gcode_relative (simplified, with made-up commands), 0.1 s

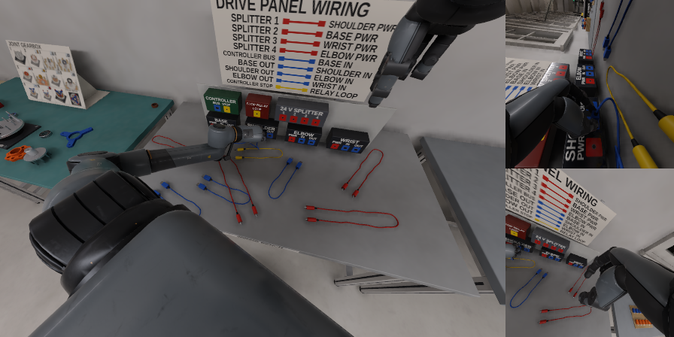R 436 26 445, 0 0 -100, 100 0 0, 16, tips 17 24 124, 26 69 125, 6 44 75, -13 40 67. L 594 349 53, 73 19 -65, -45 86 -26, 3, tips 16 -33 124, 25 -59 125, 6 -45 63, -14 -43 56. Base. Head 35 54. Camera 109 42 584, 49 34 -80, 58 -82 0

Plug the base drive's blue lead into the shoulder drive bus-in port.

T1 G91 G1 X0.0 Y0.0 Z0.0 A0.0 B0.0 C0.0 S16.1
T2 G91 G1 X0.0 Y0.0 Z0.0 A0.0 B0.0 C0.0 S0.1
T2 M100 (thumb) 0.0 -2.8 -1.3
T2 M100 (index) 0.1 2.8 -1.5
